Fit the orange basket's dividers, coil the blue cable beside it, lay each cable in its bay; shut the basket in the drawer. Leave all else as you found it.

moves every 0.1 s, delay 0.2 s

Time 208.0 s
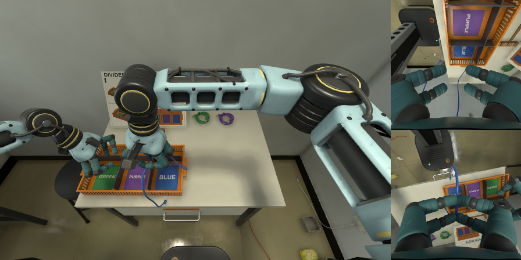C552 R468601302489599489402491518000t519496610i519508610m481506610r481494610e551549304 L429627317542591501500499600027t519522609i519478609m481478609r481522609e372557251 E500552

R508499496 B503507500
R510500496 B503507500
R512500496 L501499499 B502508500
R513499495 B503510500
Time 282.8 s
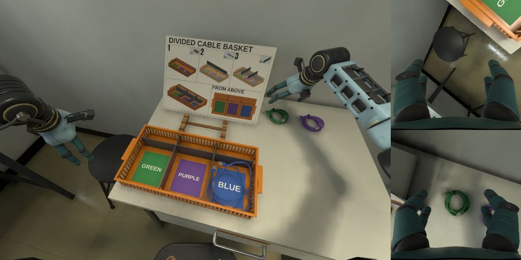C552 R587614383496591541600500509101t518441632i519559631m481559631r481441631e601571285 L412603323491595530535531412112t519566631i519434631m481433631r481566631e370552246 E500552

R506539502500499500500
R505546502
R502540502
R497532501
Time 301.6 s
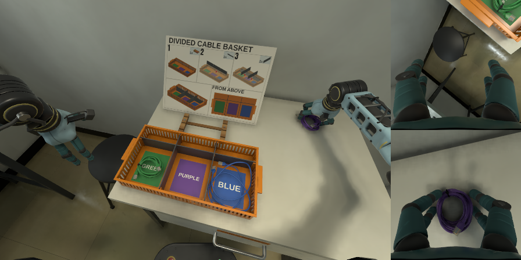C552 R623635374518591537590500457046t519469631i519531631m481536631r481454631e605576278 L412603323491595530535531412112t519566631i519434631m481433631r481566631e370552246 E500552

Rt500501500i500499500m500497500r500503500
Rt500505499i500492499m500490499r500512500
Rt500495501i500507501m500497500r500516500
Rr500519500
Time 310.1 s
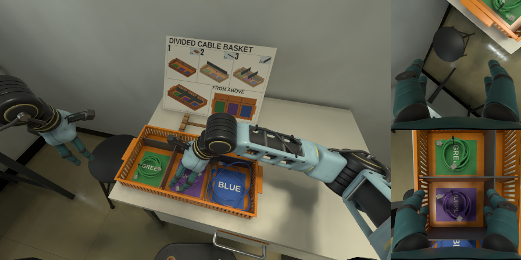C552 R488620310460591510524500597110t518437631i519563631m481563631r481437631e583586289 L412603323491595530535531412112t519566631i519434631m481433631r481566631e371552246 E500552

R501475499
R501485499
hold
hold
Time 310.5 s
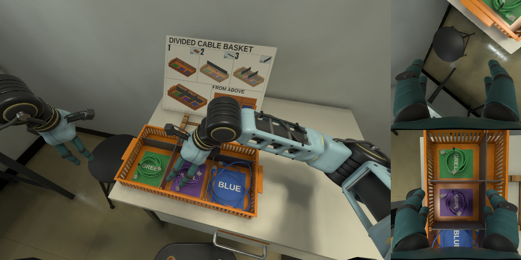C552 R488609310460591510524500597110t518437631i519563631m481563631r481437631e582583292 L412603323491595530535531412112t519566631i519434631m481433631r481566631e371552246 E500552

hold
R512499505503499497500 L509498501503490499500
R525498512507499493500 L517498504505479498500
R541497520511498490500 L527497508508468497500
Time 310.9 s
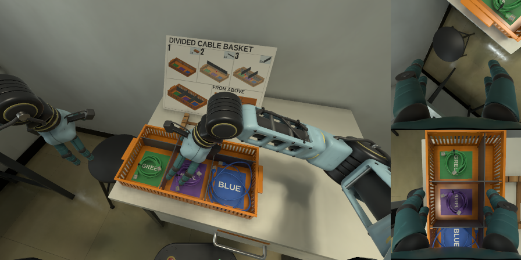C552 R488609310460591510524500597110t518437631i519563631m481563631r481437631e583582292 L412603323491595530536531412112t519566631i519434631m481433631r481566631e371552246 E500552

R550497524513497487500 L533497510510460496500
R555497527515497485500 L537496511511455496500
R557496528516497484500 L538496512512453496500
R557496528516496484500e531480485 L537496512512453496500e531505558
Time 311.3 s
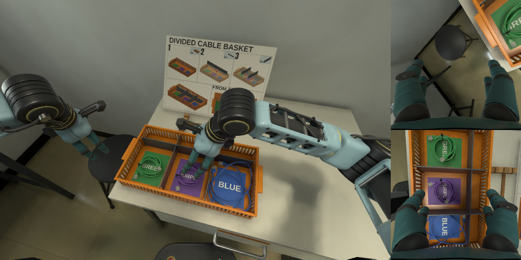C552 R505608319473593524519481596110t518437631i519563631m481563631r481437631e592577289 L423602327479592534573537443112t519566631i519434631m481433631r481566631e374554261 E500552

R558497528515496484500 L536496512512454496500
R557497528515497484500 L531496509510461496500
R556497527515497485500 L525497507508470497500e527501532
R547497522513498487500 L514498503505483498500e517499518
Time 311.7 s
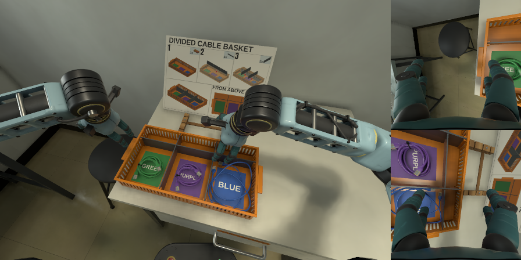C552 R526607330489591540509461591110t518437631i519563631m481563631r481437631e603571283 L435601331466589530593537496112t519566631i519434631m481434631r481566631e386556279 E500552

R536497516511498490500 L506499501e508498508
R521498509507499494500 L501499499501498500500e503498503
hold
hold
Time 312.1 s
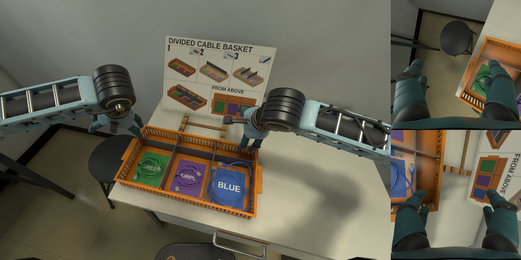C552 R540606337499585552501448585110t518437631i519563631m481563631r481437631e609568276 L438601332462588529593536512112t519566631i519434631m481433631r481566631e390555284 E500552

R500500500500500499500
hold
hold
hold
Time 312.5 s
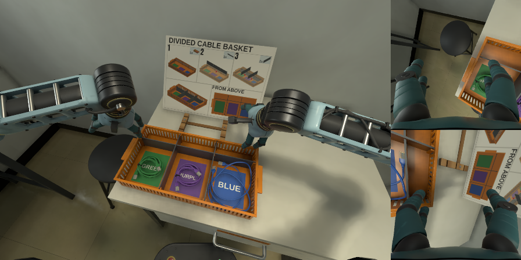C552 R540606337500585553500447585110t518437631i519563631m481563631r481437631e609568276 L438601332462588529593536512112t519566631i519434631m481433631r481566631e390555284 E500552

hold
R499499499 L499500499
hold
hold
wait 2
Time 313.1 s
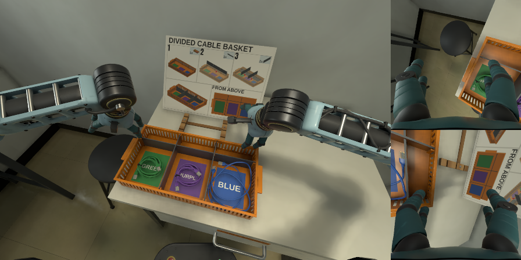C552 R540606337500585553500447585110t518437631i519563631m481563631r481437631e609568276 L438601332462588529593536512112t519566631i519434631m481433631r481566631e390555284 E500552

B495501499
B487503496
B477505492
R499498496 L499498496 B468506489
B460508486
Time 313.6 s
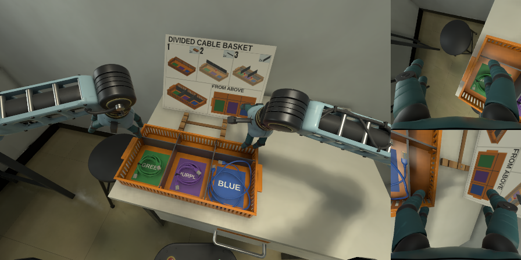C552 R540606337500585553500447585110t518437631i519563631m481563631r481437631e609567273 L438601331462588528593536511112t519566631i519434631m481433631r481566631e389555281 E500552

B453510484
B447512482
B442513480
B438514478
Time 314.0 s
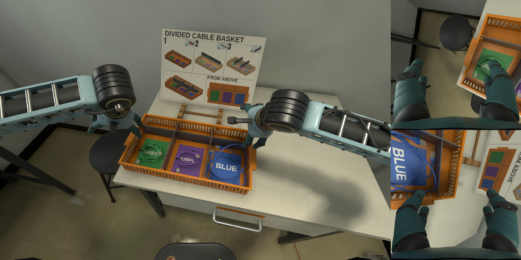C552 R540606337500585553500447585110t518437631i519563631m481563631r481437631e609568276 L438601332462588528593536512112t519566631i519434631m481433631r481566631e389555283 E500552

B435514477
B434514477
B434515477
B436515478
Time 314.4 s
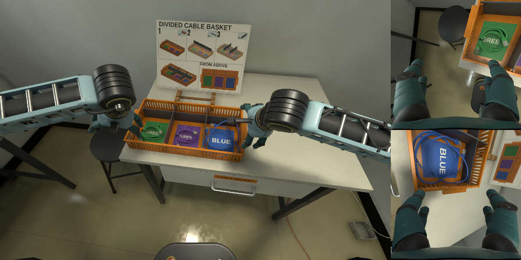C552 R540606337500585553500447585110t518437631i519563631m481563631r481437631e609568272 L438601332462588529593536512112t519566631i519434631m481433631r481566631e389555281 E500552

B439513479
B443512480
B448511482
B454510484
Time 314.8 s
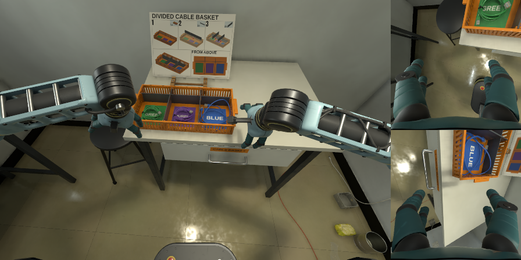C552 R540606338500585553500447585110t518437631i519563631m481563631r481437631e609568277 L438601333462588529593536512112t519566631i519434631m481433631r481566631e390555285 E500552

B462508487
B471506490
B480504493
B488503496
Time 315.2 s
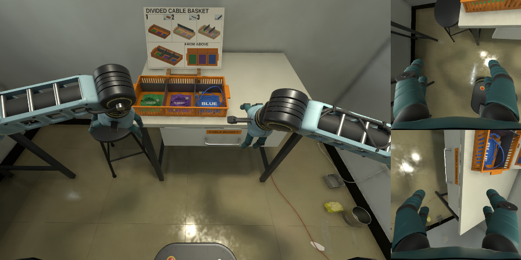C552 R540606338500585553500447585110t518437631i519563631m481563631r481437631e609568276 L438601333462588529593536512112t519566631i519434631m481433631r481566631e390555284 E500552

hold
hold
hold
hold
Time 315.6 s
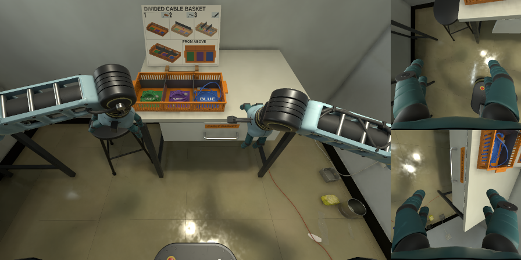C552 R540606338500585553500447585110t518437631i519563631m481563631r481437631e609568277 L438601333462588529593536512112t519566631i519434631m481433631r481566631e390555285 E500552

hold
hold
hold
hold
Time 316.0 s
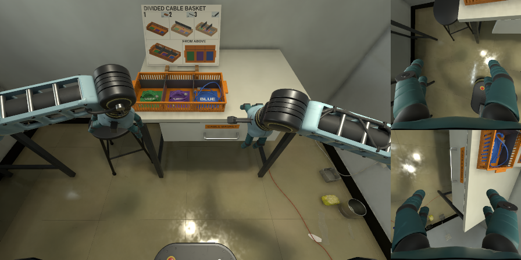C552 R540606337500585553500447585110t518437631i519563631m481563631r481437631e609568277 L438601332462588529593536512112t519566631i519434631m481433631r481566631e390555284 E500552

R496511504t500510500i500490500m500489500r500511500 Lt500489500i500511500m500511500r500489500
R492523508t500511500i500488500m500488500r500512500 Lt500488500i500512500m500512500r500488500
R487536514t500511500i500489500m500488500r500511500 Lt500489500i500511500m500511500r500489500
R485545518t500510499i500490499m500489499r500510499 Lt500490499i500511499m500510499r500490499
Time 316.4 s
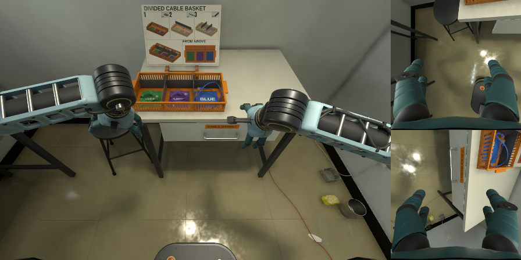C552 R539608338500585553500447585100t518442632i519559632m481559631r481441632e608569278 L438601332462588529593536512105t519560632i519439632m481438632r481561632e390555284 E500552

R483551520t500510500i500489500m500489500r500511500 Lt500490500i500511500m500511500r500489500
R482553521t500511500i500489500m500488500r500511500 Lt500489500i500511500m500511500r500489500
R483552521t500512500i500488500m500488500r500512500e476521511 Lt500489500i500512500m500511500r500489500
R484551521t500511500i500489500m500488500r500511500e475519510 Lt500489500i500512500m500511500r500489500
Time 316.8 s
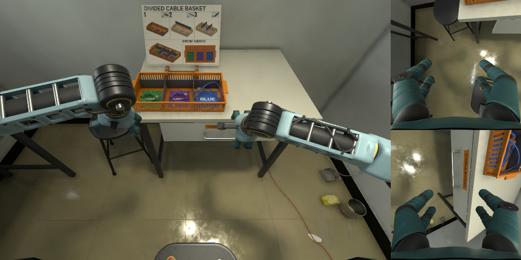C552 R534624345500585552500448585074t519455631i519546631m481545631r481454631e601578281 L438601332462588529593536512079t519547631i519452631m481451631r481548631e390555284 E500552

R489547521t500511500i500488500m500488500r500512500e477517508 Lt500489500i500512500m500511500r500489500
R493543521t500512500i500488500m500488500r500512500e479515506 Lt500488500i500512500m500511500r500489500
R496539521t500511500i500488500m500488500r500512500 Lt500495500i500510500m500512500r500489500
R498536521t500503499i500496499m500496499r500504499 Lt500494500i500505500m500505500r500495500
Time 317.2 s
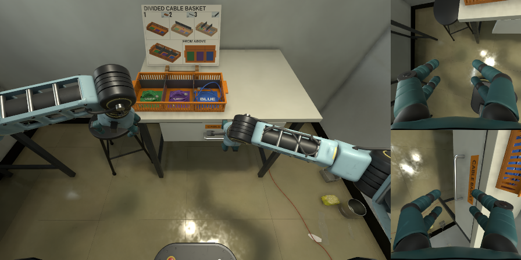C552 R529643353501585552500448585048t519469631i519533631m481532631r481467631e592584285 L438601332462588529593536512052t519534632i519465631m481464631r481536631e390555284 E500552

R500530517t500507498i500489497m500489497r500511497 Li500504500m500505500r500495500
R501522513t500503499i500496499m500497499r500504499 Lt500494499i500506499m500506499r500494499
R501512507t500508499i500490498m500490498r500510498 Lt500499499i500501499m500502499r500498499
R501505503t500500501i500500501m500501501r500500501 Li500501500m500501500r500499500
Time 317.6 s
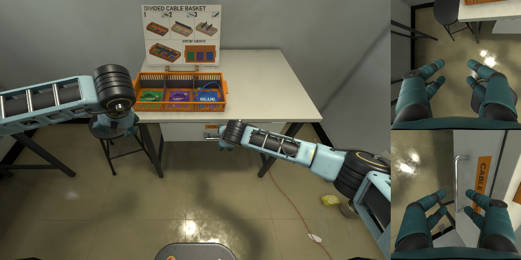C552 R528655360500585552500448585028t519478630i519522630m481521630r481478630e586588286 L438601332462588529593536512038t519527632i519473631m481472632r481528632e390555284 E500552

Rt500503500i500495500m500495500r500505500 Li500499500
Rt500497501i500503502m500504502r500497502
Ri500503501r500497501
Rm500504501
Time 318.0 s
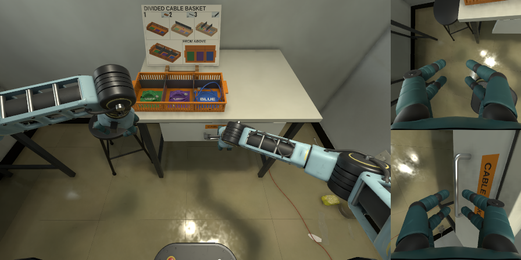C552 R528657362500585553500447585022t519480631i519519631m481518630r481481631e585588286 L438601332462588529593536512035t519526631i519474631m481474631r481526631e390555284 E500552

hold
hold
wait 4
R501511506
R501522512
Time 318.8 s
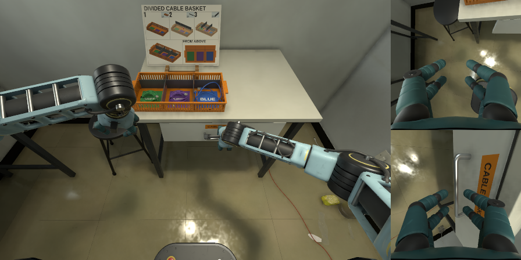C552 R528658362500585553500447585026t519479631i519521631m481521631r481478631e585588286 L438601332462588529593536512036t519526631i519474631m481474631r481526631e390555284 E500552

R500526514
R500521511
R500512506
hold
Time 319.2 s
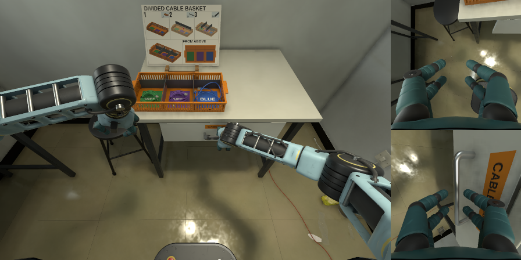C552 R528666366500585553500447585026t519479631i519521631m481521631r481478631e580591287 L438601332462588529593536512036t519526631i519474631m481474631r481526631e390555284 E500552

hold
hold
Rt500506500i500494500m500494500r500506500
Rt500502499i500497499m500497499r500503499
Rt500505499i500492498m500492498r500508498
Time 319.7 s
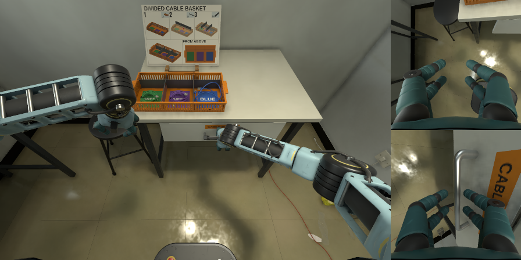C552 R528667367500585553500447585025t519480631i519521631m481521631r481479631e578591287 L438601332462588529593536512036t519526631i519474631m481474631r481526631e390555284 E500552

Rt500505500i500495500m500495500r500505500
Rt500503501i500497501m500497501r500503501
Rt500503501i500502501m500502501r500502501
Rt500499500i500499500m500499500r500499500
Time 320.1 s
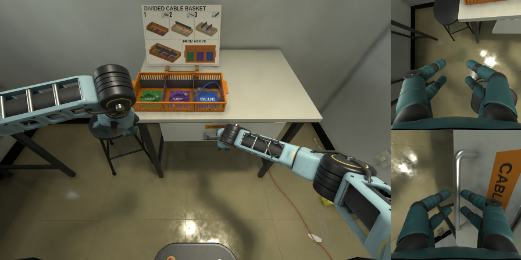C552 R528667367500585553500447585014t519485631i519515631m481516631r481485630e579591287 L438601332462588529593536512036t519526631i519474631m481474631r481526631e390555284 E500552

Rt500503499i500494498m500494498r500505498
Rt500506497i500489496m500488496r500509496
Rt500508497i500487495m500486495r500512496
hold
Rt500504498m500488495r500508497
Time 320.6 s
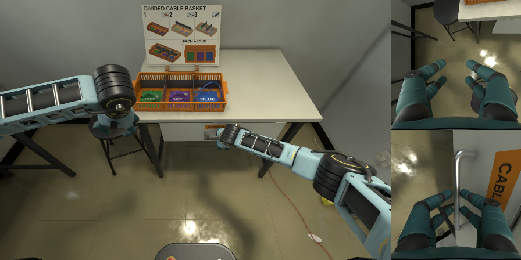C552 R528667367500585553500447585009t519489630i519514631m481514631r481490629e578591287 L438601332462588529593536512036t519526631i519474631m481474631r481526631e390555284 E500552

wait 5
R500500494t500504499
R500500489
R500500481
R500500472t500503499i500487495e516500492
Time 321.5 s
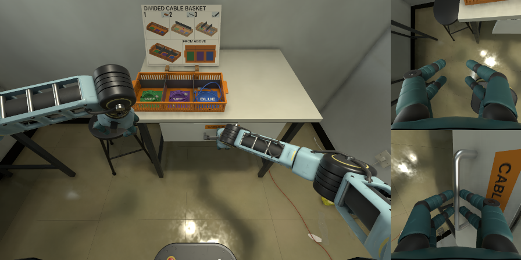C552 R528666366500585553500447585008t519491629i519515631m481515631r481491629e579591286 L438601332462588528593536512036t519526631i519474631m481474631r481526631e390555283 E500552

R500500462t500502499i500486494m500486494r500505497
R500500455m500486494
R500500448
R500500441
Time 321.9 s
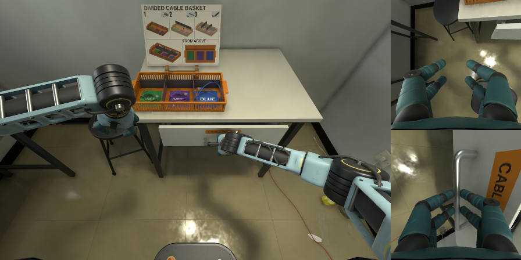C552 R528666353500585553500447585007t519490629i519514631m481514631r481491629e586592283 L438601332462588529593536512036t519526631i519474631m481474631r481526631e390555284 E500552

R500500437i500488495e523503478
R500500434e521503478
R500500433e519503478
R500500433e516504477
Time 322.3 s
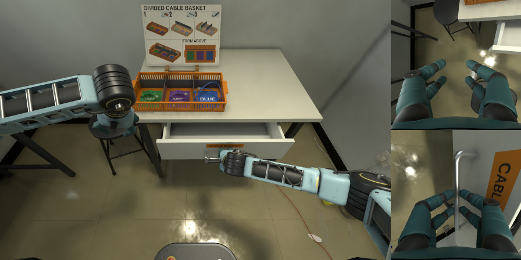C552 R528666335500585553500447585008t519490629i519514631m481514631r481491629e594593275 L438601332462588528593536512036t519526631i519474631m481474631r481526631e390555284 E500552

R499500434e514505477
R499501436m500488495e511506478
R499500442e509506480
R499500448e507505483
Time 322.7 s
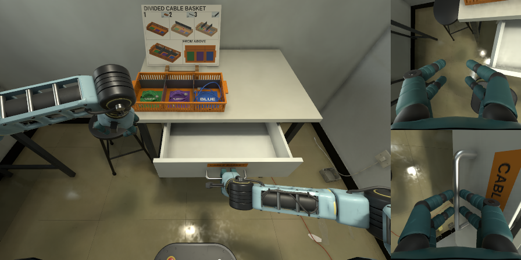C552 R529666312500585553500447585007t519490629i519513631m481514631r481490629e599595267 L438601332462588528593536512036t519526631i519474631m481474631r481526631e390555284 E500552

R499500458
R499500467
R499500477
R499500485
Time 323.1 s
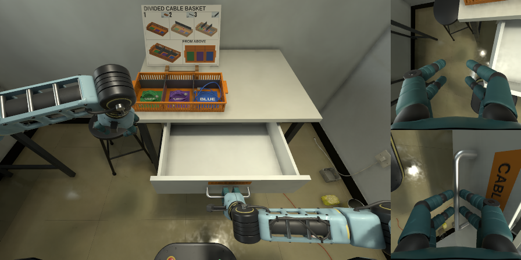C552 R529666296500585553500447585007t518490629i519513630m481514631r481490629e601597262 L438601332462588529593536512036t519526631i519474631m481474631r481526631e390555284 E500552

R499500491
hold
hold
hold
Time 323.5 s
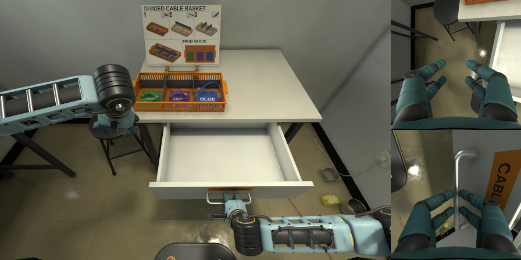C552 R529666294500585553500447585007t518490629i519513630m481514631r481490629e601597260 L438601332462588529593536512036t519526631i519474631m481474631r481526631e390555284 E500552

R500500499
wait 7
Rt500503499r500506498
Rt500501500i500495498m500494498r500503499
Rt500499500i500501500m500501500r500499500
Rt500498500i500503500m500503500r500498500
Rt500496500i500504500m500504500r500496500
Rt500491501i500508500m500508500r500490501
R500499500t500491501
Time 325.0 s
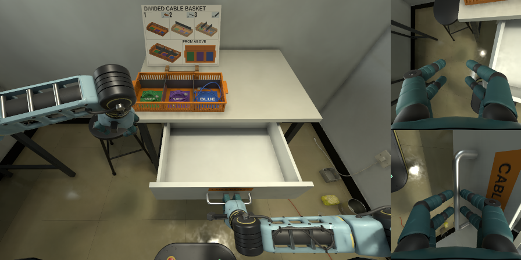C552 R529666294500585553500447585012t518487630i519516631m481517631r481488629e601597260 L438601332462588529593536512036t519526631i519474631m481474631r481526631e390555284 E500552

Rt500493501m500505500r500492501
Rt500496501r500495501
hold
Rr500498501
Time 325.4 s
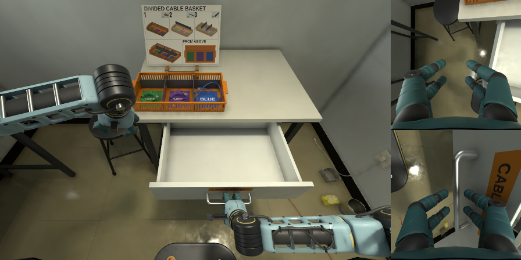C552 R529666294500585553500447585029t518478631i519523631m481523631r481478631e601597260 L438601332462588529593536512036t519526631i519474631m481474631r481526631e390555284 E500552

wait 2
R500496497
R499491493
R499484488
R500478486500499500500
R493473492500502501500
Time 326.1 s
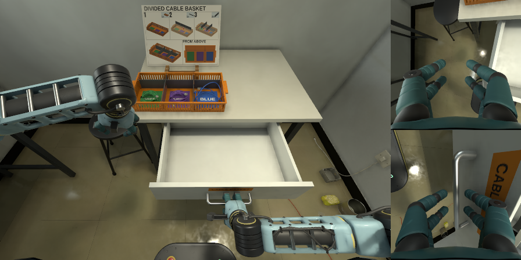C552 R528664292500585553500447585029t518478631i519523631m481523631r481477631e602597260 L438601332462588529593536512036t519526631i519474631m481474631r481526631e390555284 E500552

R481470503499507503500
R470465512499515505500
R465458515498521506500e458522522
R471453519498526507500e456519522
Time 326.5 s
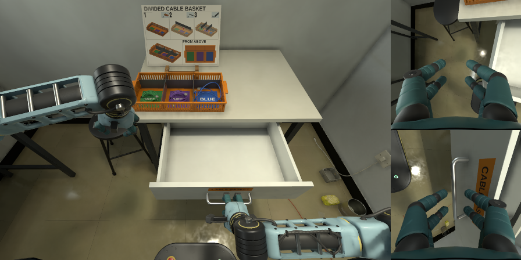C552 R524655291500585552505448585029t518478631i519523631m481523631r481477631e598599262 L438601333462588529593536512036t519526631i519474631m481474631r481526631e390555284 E500552

R483449524498529508500e461514520
R501453531500530508500e474506515
R519459536502530506500e490498512
R532465538503529505500e509480520
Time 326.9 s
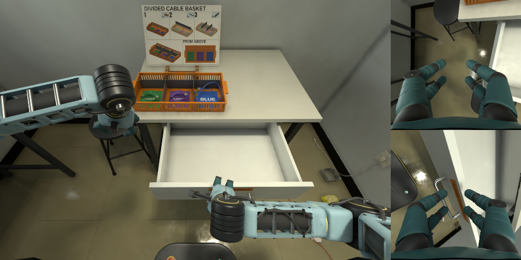C552 R516638299509587548537452580029t518478631i519523631m481523631r481477631e585605268 L438601332462588529593536512036t519526631i519474631m481474631r481526631e390555284 E500552

R541468536503529505500e522465527
R545468533504530505500e530454529
R548467528504531506500e532450522
R548465523504533506500e532449516
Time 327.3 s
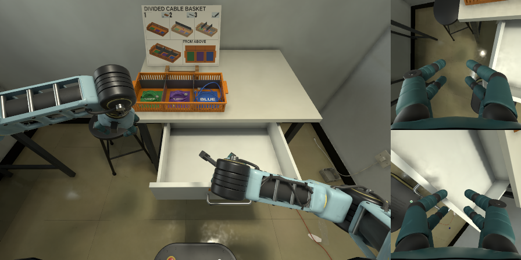C552 R527626312519587545566454560029t518477631i519523631m481523631r481477631e591595276 L438601332462588529593536512036t519526631i519474631m481474631r481526631e390555284 E500552

R549463518504535506500e530449509
R544462522503535506500e522454508
R536463532503534506500e511460511
R526468537503530505500e502469513
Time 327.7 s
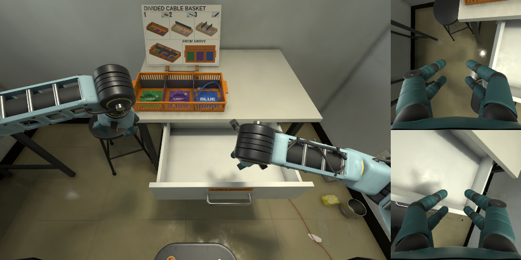C552 R545613320530587539587458526029t518477631i519523631m481523631r481477631e602577280 L438601332462588529593536512036t519526631i519474631m481474631r481526631e390555284 E500552

R519474533503524504500e497476512
R511483522502515503500e497485508
R506491510
hold
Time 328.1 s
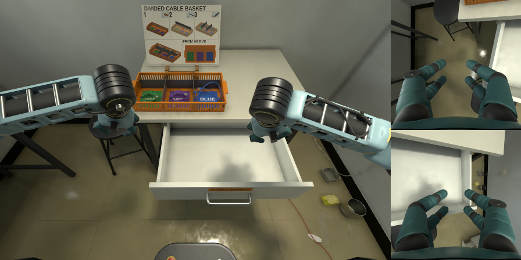C552 R554603332537588530593464492029t518477631i519523631m481523631r481477631e602568284 L438601332462588529593536512036t519526631i519474631m481474631r481526631e390555284 E500552

hold
hold
hold
hold
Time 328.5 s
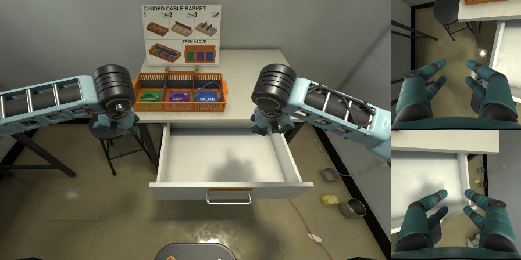C552 R555601334537588529593465489029t518477631i519523631m481523631r481477631e602567285 L438601332462588529593536512036t519526631i519474631m481474631r481526631e390555284 E500552

B501500500
B507502500
B518506500
B530511500
B539514500
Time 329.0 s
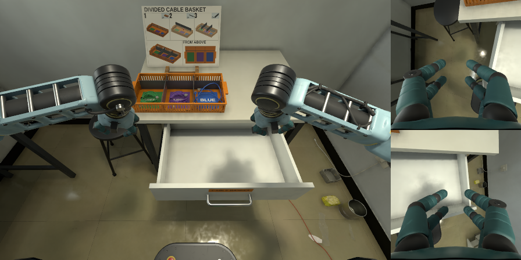C552 R555601335537588530593465489029t518477631i519523631m481523631r481477631e602567285 L438601333462588529592536512036t519526631i519474631m481474631r481526631e390555284 E500552

B545515499
B548516499
B547516500
B542514500
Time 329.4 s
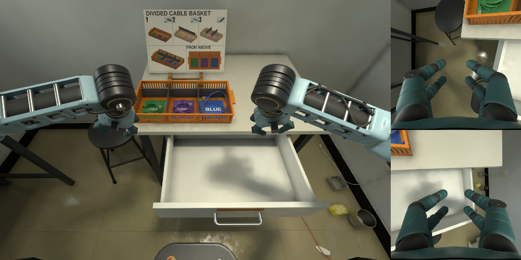C552 R555601334537588529593465489029t518477631i519523631m481523631r481477631e602567284 L438601332462588528593536512036t519526631i519474631m481474631r481526631e390555284 E500552

B534511500
B524508500
B513505500
hold
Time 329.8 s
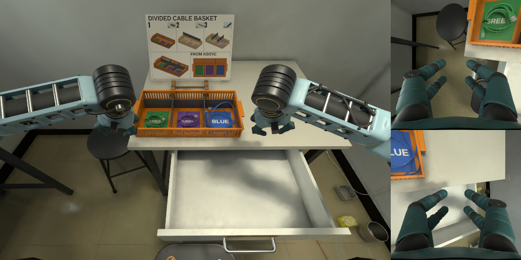C552 R555601333537588529593464489029t518477631i519523631m481523631r481477631e603567282 L438601331462588528593536512036t519526631i519474631m481474631r481526631e390555282 E500552

hold
hold
hold
hold
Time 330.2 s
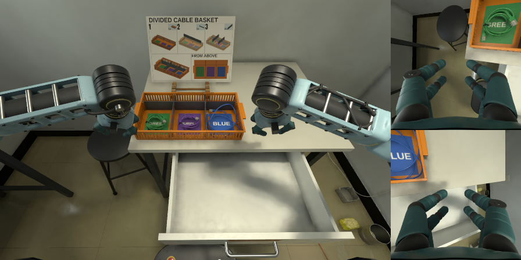C552 R555601333537588530593465489029t518477631i519523631m481523631r481477631e602567285 L438601332462588529593536512036t519526631i519474631m481474631r481526631e389555284 E500552

hold
hold
hold
hold
